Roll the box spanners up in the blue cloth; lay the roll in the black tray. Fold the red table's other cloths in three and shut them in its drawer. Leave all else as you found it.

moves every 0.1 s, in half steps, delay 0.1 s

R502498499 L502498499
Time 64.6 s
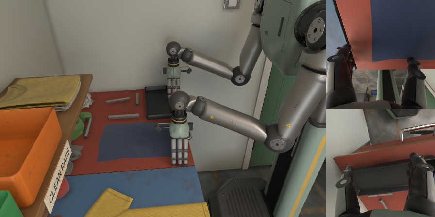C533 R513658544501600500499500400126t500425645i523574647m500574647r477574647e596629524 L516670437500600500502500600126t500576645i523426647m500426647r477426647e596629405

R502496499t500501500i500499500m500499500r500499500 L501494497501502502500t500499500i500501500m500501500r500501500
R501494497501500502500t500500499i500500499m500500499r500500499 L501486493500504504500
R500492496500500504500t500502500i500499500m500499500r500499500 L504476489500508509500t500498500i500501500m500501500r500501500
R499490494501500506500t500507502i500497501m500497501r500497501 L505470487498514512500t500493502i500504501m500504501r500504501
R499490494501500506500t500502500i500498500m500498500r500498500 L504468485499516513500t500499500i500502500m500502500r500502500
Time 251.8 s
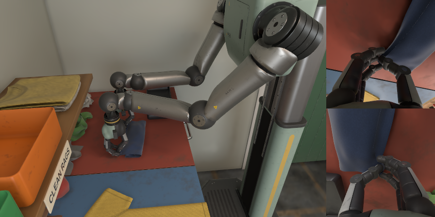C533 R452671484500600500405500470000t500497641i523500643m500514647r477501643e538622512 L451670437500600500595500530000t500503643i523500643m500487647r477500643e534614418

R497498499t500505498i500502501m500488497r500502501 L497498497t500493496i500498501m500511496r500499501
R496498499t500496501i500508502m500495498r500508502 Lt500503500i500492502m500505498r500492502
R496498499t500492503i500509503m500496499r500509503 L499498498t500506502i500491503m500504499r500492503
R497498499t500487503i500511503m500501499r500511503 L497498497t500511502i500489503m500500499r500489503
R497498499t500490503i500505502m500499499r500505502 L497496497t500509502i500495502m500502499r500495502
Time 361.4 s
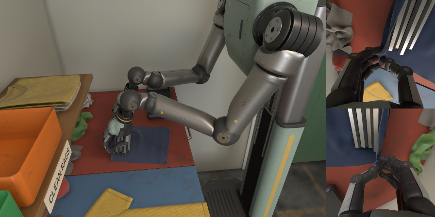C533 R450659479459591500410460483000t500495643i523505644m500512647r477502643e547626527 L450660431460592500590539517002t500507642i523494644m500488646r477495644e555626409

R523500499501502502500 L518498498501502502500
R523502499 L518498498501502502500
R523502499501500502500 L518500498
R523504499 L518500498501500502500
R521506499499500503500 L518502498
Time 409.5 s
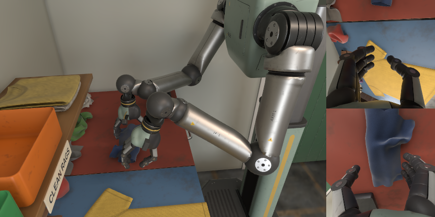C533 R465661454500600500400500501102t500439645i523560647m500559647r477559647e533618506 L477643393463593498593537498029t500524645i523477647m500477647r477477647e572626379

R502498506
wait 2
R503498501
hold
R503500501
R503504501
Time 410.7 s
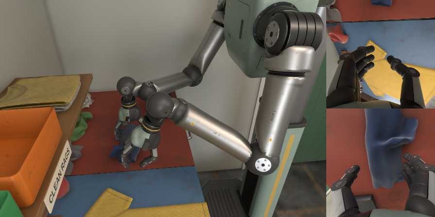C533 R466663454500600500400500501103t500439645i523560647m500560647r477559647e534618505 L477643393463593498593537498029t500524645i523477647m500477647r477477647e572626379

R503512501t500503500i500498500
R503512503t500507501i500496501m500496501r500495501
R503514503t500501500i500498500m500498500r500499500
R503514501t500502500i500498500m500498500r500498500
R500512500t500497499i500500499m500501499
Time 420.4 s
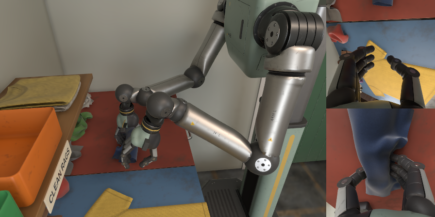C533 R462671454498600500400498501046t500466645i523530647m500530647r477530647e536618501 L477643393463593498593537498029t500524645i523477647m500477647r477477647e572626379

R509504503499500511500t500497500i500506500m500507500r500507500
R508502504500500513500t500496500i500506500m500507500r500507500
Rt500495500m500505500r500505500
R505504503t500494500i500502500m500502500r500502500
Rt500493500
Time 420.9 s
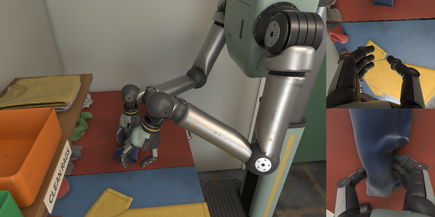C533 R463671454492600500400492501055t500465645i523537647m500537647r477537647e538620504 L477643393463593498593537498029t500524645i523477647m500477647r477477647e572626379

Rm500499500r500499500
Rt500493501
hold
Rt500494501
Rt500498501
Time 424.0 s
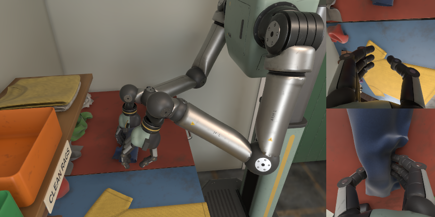C533 R463671454492600500400492501047t500467645i523531646m500531646r477531646e538620503 L477643393463593498593537498029t500524645i523477647m500477647r477477647e572626379

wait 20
R501502502
hold
R499500503
hold
hold
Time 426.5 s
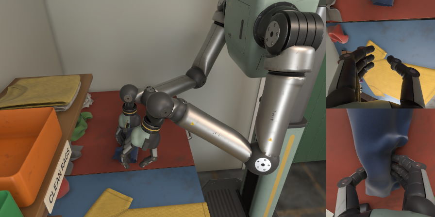C533 R462671454492600500400492501046t500467645i523531646m500531646r477531646e538620503 L477643393463593498593537498029t500524645i523477647m500477647r477477647e572626379

hold
hold
hold
hold
hold
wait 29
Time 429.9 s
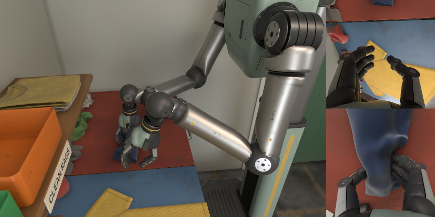C533 R462671454492600500400492501046t500467645i523531646m500531646r477531646e538620503 L477643393463593498593537498029t500524645i523477647m500477647r477477647e572626379

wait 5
R501498502
R501496502
R501496502
R503494501t500506499
R503492501i500497500
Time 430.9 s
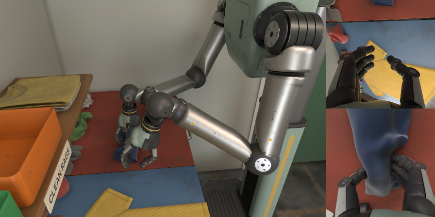C533 R462670454492600500400492501046t500468645i523531646m500531646r477531646e538620504 L477643393463593498593537498029t500524645i523477647m500477647r477477647e572626379

R501492502m500497500
R501494502r500497500
R503492501t500505499i500497500m500497500r500497500
R503492501t500506499i500497500m500497500r500496500
R503492501t500507499i500496500m500496500
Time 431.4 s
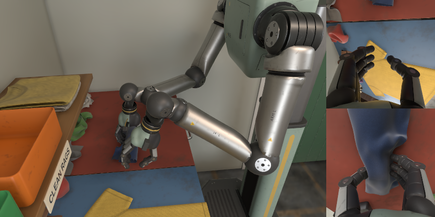C533 R462669454492600500400492501041t500470644i523529647m500529646r477529646e537620504 L477643393463593498593537498029t500524645i523477647m500477647r477477647e572626379

R501492502t500508498i500496499m500496499r500496499
R501494502t500508498i500495499m500495499r500495499
R501494502t500508498i500495499m500495499r500495499
Rt500507498i500495499m500495499r500495499
Rt500508498i500495499m500495499r500495499
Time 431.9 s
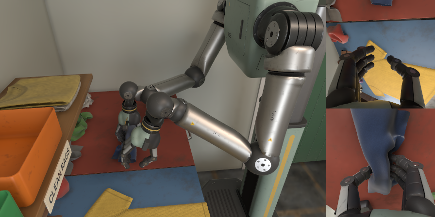C533 R462668454491600500400491501028t500478643i523524646m500524646r477524646e537620505 L477643393463593498593537498029t500524645i523477647m500477647r477477647e572626379

R503498503t500508498i500495499m500495499r500495499
Rt500508498i500495499m500495499r500495499
Rt500508498i500495499m500495499r500495499
Rt500508498i500495499m500495499r500494499
Rt500509497i500495499m500494499
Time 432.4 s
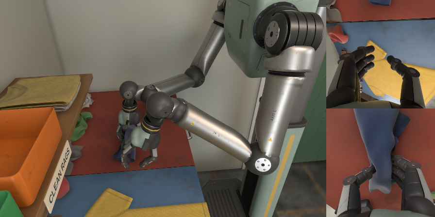C533 R462667454491600500400491501019t500483642i523519645m500520645r477520645e537620505 L477643393463593498593537498029t500524645i523477647m500477647r477477647e572626379

Rt500510497i500494499m500493499r500493499
Ri500494499
Rt500511497i500494499r500493499
Rt500511496i500493498m500493498r500492498
Rt500512495
Rm500492498
Rr500492498
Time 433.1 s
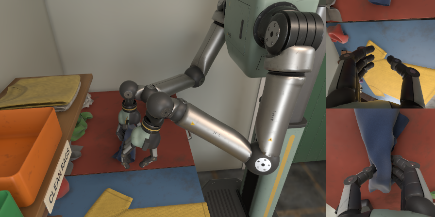C533 R462667454491600500400491501017t500484643i523518645m500518646r477519646e536620505 L477643393463593498593537498029t500524645i523477647m500477647r477477647e572626379

hold
hold
hold
hold
hold
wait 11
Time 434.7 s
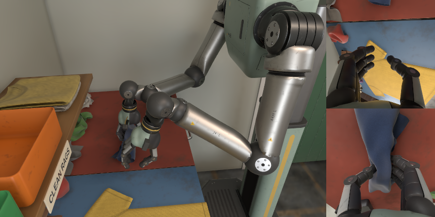C533 R462667454491600500400491501017t500484643i523518645m500518646r477519646e536619505 L477643393463593498593537498029t500524645i523477647m500477647r477477647e572626379

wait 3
Rr500492498
hold
hold
R501502502
R501500502
R501498502
R501496504i500494499
R501494504t500512496i500494499r500493498
R501494502m500494498r500493498
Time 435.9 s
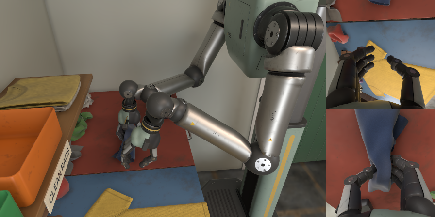C533 R462666454492600500400492501013t500485642i523516645m500516645r477517646e536619505 L477643393463593498593537498029t500524645i523477647m500477647r477477647e572626379

R503492501t500511496i500494498m500494498r500493498
R503492501i500494498m500494498r500493498
R503492501t500508497i500494499m500494499r500494499
R503490501r500495499
R503490501t500506498i500495499m500494499
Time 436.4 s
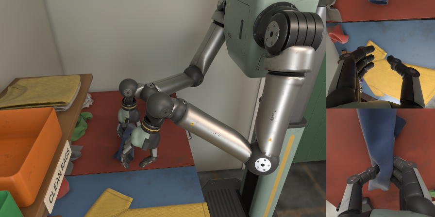C533 R462665455491600500400491501002t500493640i523512644m500512644r477511645e535619506 L477643393463593498593537498029t500524645i523477647m500477647r477477647e572626379

R503490501t500507498r500496499
R503490501i500496499m500494498
R501488502t500507497i500496499m500493498r500496499
R501488502t500508497i500496499m500492498
R503488501r500496499
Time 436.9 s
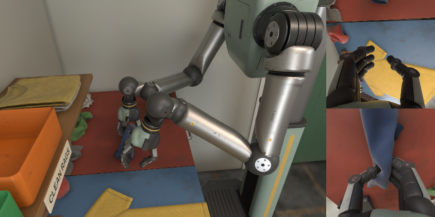C533 R462662454491600500400491501000t500494641i523508644m500512646r477508644e534619507 L477643393463593498593537498029t500524645i523477647m500477647r477477647e572626379

R503490501i500497499
R501492502t500508496i500497499m500491497r500496499
R501492502t500509496m500490497
R501492502
Ri500497500
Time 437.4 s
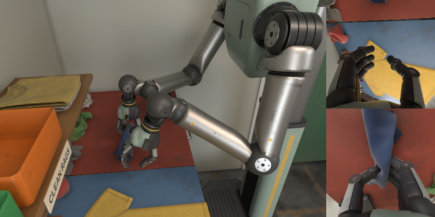C533 R462660454491600500400491501000t500495642i523505644m500513647r477506644e533618507 L477643393463593498593537498029t500524645i523477647m500477647r477477647e572626379

Rr500496499
Rm500489496
Rt500510495i500497499
Rr500495498
hold
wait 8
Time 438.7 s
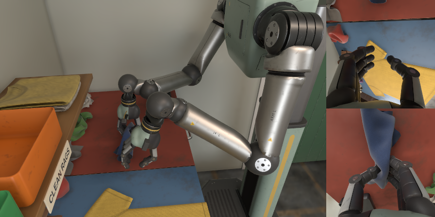C533 R462660454492600500400492501000t500495642i523504644m500513647r477505645e533618507 L477643393463593498593537498029t500524645i523477647m500477647r477477647e572626379

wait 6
R503496503
R503494503
R503492503
R501492502
R501490502
R503490503
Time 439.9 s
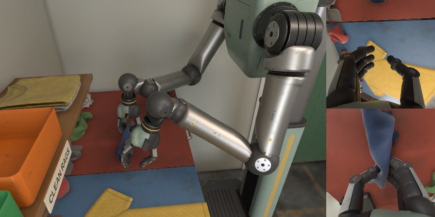C533 R462659455492600500400492501000t500495642i523504644m500513647r477505645e533618508 L477643393463593498593537498029t500524645i523477647m500477647r477477647e572626379

R503490503m500488496
R503490503
R503488503
R503488503498502501500i500497499
R503488503
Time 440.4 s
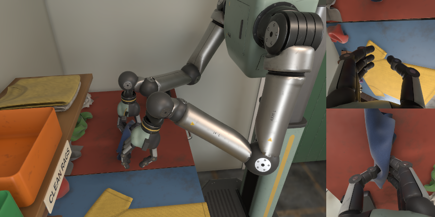C533 R462657455491600500400491501000t500495642i523504644m500512647r477505645e532618509 L477643393463593498593537498029t500524645i523477647m500477647r477477647e572626379

R503490503
R503488503t500511495
R503488503
R503488503
R503488503m500487495
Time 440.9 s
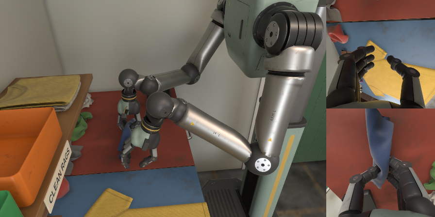C533 R463655455491600500400491502000t500495642i523504644m500513648r477505645e532618510 L477643393463593498593537498029t500524645i523477647m500477647r477477647e572626379

R501490504i500497499
R501492502
Rr500495499
R503494501
hold
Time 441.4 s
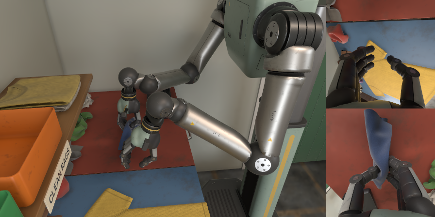C533 R463654456491600500400491502000t500495642i523503644m500513648r477505645e531618510 L477643393463593498593537498029t500524645i523477647m500477647r477477647e572626379

Ri500497499
Rt500512494r500496498
hold
Rm500486495
Rr500496498
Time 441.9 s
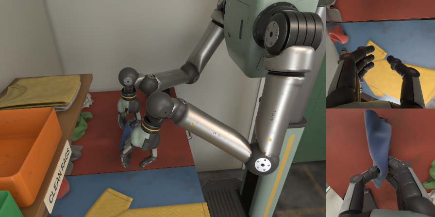C533 R463654456491600500400491502000t500495643i523502644m500513648r477504645e531618510 L477643393463593498593537498029t500524645i523477647m500477647r477477647e572626379

hold
hold
Ri500497499
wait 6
R505490509501498502500
R508482516501498504500e492498520
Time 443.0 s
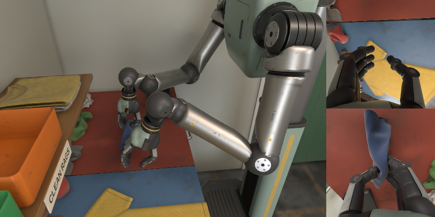C533 R463654456491600500400491502000t500495643i523502644m500513648r477504645e531618511 L477643393463593498593537498029t500524645i523477647m500477647r477477647e572626379

R509478520500498506500e492500528
R508478525501498508500e496502531
R511478526501498508500r500496498e499502534
R511478528501498508500e501502535
R513480532500498506500e503502535
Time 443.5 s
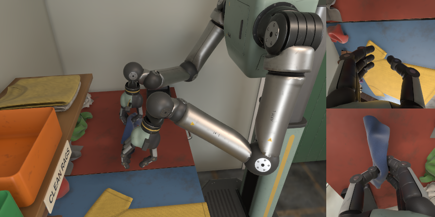C533 R464649461485599500401485500000t500495643i523502644m500513648r477503645e530618519 L477643393463593498593537498029t500524645i523477647m500477647r477477647e572626379

R513482534e505502534
R514486535501498502500e506504532
R516492537e508504531
R516494537e511504532
R514494537e512504530
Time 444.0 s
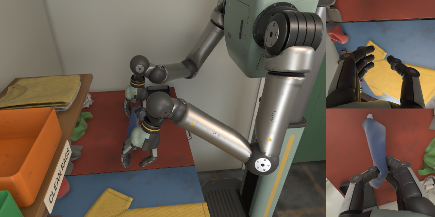C533 R467646470482598500402482498000t500495643i523501644m500513648r477503644e532619529 L477643393463593498593537498029t500524645i523477647m500477647r477477647e572626379

R516496537500498500500e514504529
R517496539e516504530
R514496537e518504528
R514498537501500502500e520504527
R516498537
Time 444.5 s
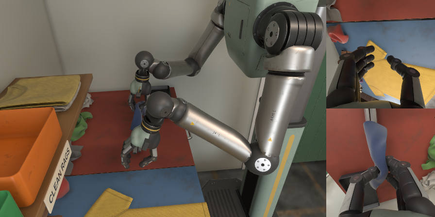C533 R471646480481598500402481498000t500495643i523501644m500513648r477503644e537620537 L477643393463593497593537498029t500524645i523477647m500477647r477477647e572626379

R516496537
R516496537498498501500
R516496537
R516498537
R514496537501500502500i500498499
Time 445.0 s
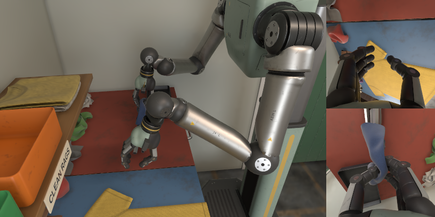C533 R475645490480598499402480497000t500496643i523501644m500513648r477503644e543622545 L477643393463593497593537498029t500524645i523477647m500477647r477477647e572626379

R514496537
R516498537
R516498537
R516498535503498501500
R514498537
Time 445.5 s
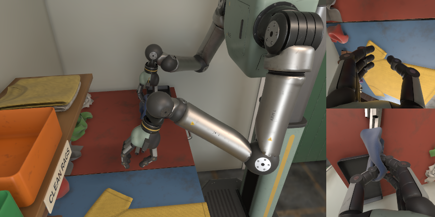C533 R479645500479598499402479497000t500496643i523501644m500513648r477503644e549622552 L477643393463593497593537498029t500524645i523477647m500477647r477477647e572626379

R514498537
R514498537
R513500538500498500500
R513500538
R512500536
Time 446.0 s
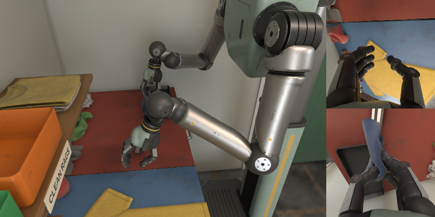C533 R482645510479598499402479495000t500496643i523501644m500513648r477503644e556621557 L477643393463593497593537498029t500524645i523477647m500477647r477477647e572626379

R512500536
R513500538501498497500
R513500538
R513500538e529506499
R512500536
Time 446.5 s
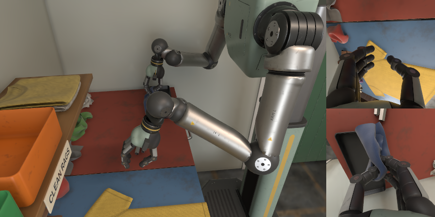C533 R485646520480598499402480494000t500496643i523500644m500513648r477503644e563621560 L477643393463593497593537498029t500524645i523477647m500477647r477477647e572626379

R512500536
R511500539500498500500e525506494
R512502536e526508489
R511504534502498499500
R510504530
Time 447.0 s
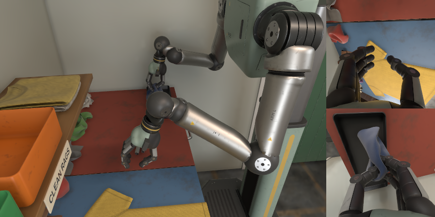C533 R488646530480598498402480493000t500496643i523500644m500513648r477503644e571623559 L477643393463593497593537498029t500524645i523477647m500477647r477477647e572626379

R507506527501500497500e515506487
R506510523501500496500e513510475
R506514517501500496500
R504512513501500496500
R504508507
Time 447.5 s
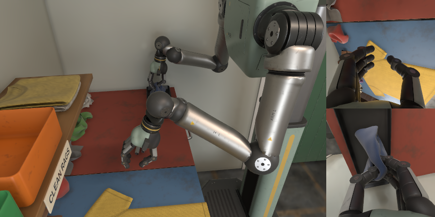C533 R489649537483599499402483493000t500496643i523500644m500513648r477503644e575625556 L477643393463593497593537498029t500524645i523477647m500477647r477477647e572626379

hold
hold
hold
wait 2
R501498497
hold
